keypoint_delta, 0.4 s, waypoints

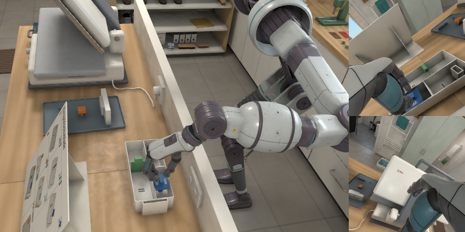R -78 480 1443, 0 100 0, -100 0 -8, 119, tips 21 -14 152, 30 130 154, 6 130 155. L 35 868 782, -1 100 -2, 98 2 18, 14, tips 21 -40 153, 29 -75 154, 5 -74 154. Base. Camera 956, 6 63 77, 100 -9 0

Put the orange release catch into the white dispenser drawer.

R500500500t500500500 L467475536529501496470500504t500514500i500485500m500484500 B500500500
